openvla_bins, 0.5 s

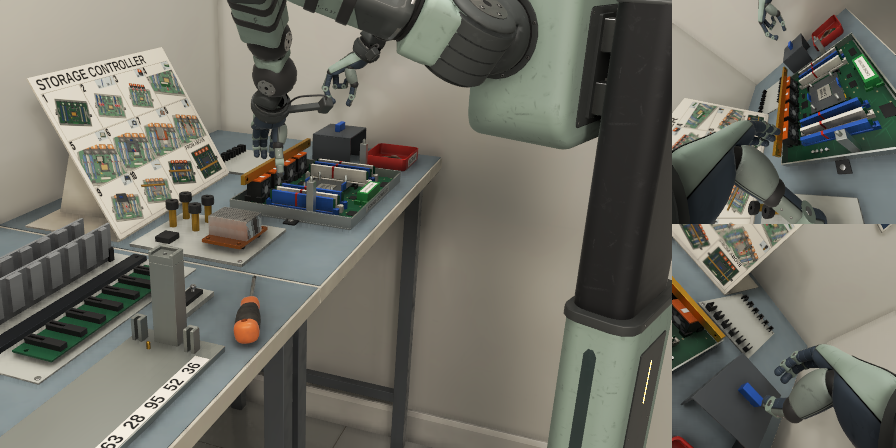R 10 -284 1720, -3 93 36, -93 -16 32, 28, tips 12 19 104, 20 60 105, 5 59 105, -8 34 56. L -109 -106 1327, -1 93 36, 24 35 -90, 81, tips 13 18 99, 18 -97 99, 3 -98 100, -10 -98 97. Base. Camera 481, 2 -93 -36

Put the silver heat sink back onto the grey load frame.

128 128 127 128 128 128 89 128 128 128 128 128 128 128 128 128 128 128 128 88 162 64 126 229 168 255 128 128 128 128 128 128 128 128 128 128 128 128 128 128 128
